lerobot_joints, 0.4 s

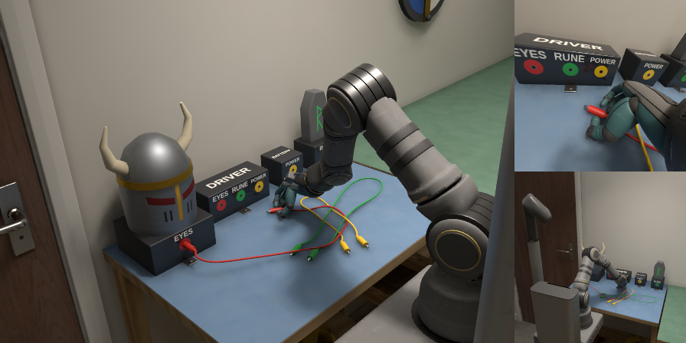R joints -9 42 -32 110 -59 -35 104, 571 -86 0, 29 47 -84, 85 -52 0, 13, tips 14 22 90, 14 58 92, 5 37 62. Torso joints 539. Base. Camera -240 670 655, 68 -59 -44, -68 -73 -7
{"j1.pos": -8.7, "j2.pos": 41.7, "j3.pos": -32.3, "j4.pos": 109.7, "j5.pos": -59.2, "j6.pos": -34.5, "j7.pos": 104.3, "grip.pos": 16, "thumb_x.pos": 14.2, "thumb_y.pos": 21.8, "thumb_z.pos": 90.3, "index_x.pos": 14.1, "index_y.pos": 57.7, "index_z.pos": 91.6, "middle_x.pos": 5.0, "middle_y.pos": 36.7, "middle_z.pos": 62.3, "t1.pos": 538.8, "forward.pos": 0.0, "left.pos": 0.0, "turn_left.pos": 0.0}

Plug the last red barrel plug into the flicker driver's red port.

{"j1.pos": -8.8, "j2.pos": 41.8, "j3.pos": -32.2, "j4.pos": 109.6, "j5.pos": -59.1, "j6.pos": -34.4, "j7.pos": 104.3, "grip.pos": 8, "thumb_x.pos": 14.2, "thumb_y.pos": 25.8, "thumb_z.pos": 90.3, "index_x.pos": 15.1, "index_y.pos": 52.7, "index_z.pos": 91.7, "middle_x.pos": 5.0, "middle_y.pos": 36.1, "middle_z.pos": 62.3, "t1.pos": 538.8, "forward.pos": -0.1, "left.pos": -0.1, "turn_left.pos": 0.0}
